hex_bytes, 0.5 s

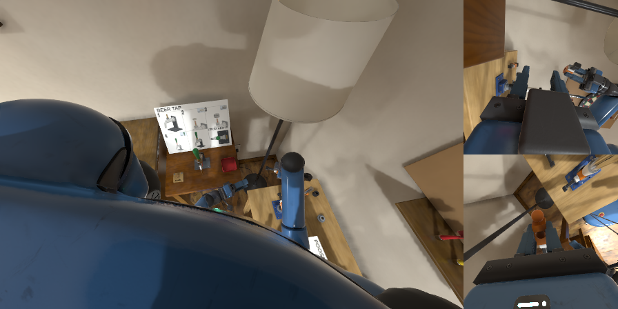R 243 700 292, 14 96 24, -31 27 -91, 23. L 75 830 276, 91 0 42, 0 -100 0, 46. Base. Camera 996, 0 87 49, 100 0 0

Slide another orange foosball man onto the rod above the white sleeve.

5A5B22C0056A7F1A87FFF800800800800800800837800800800
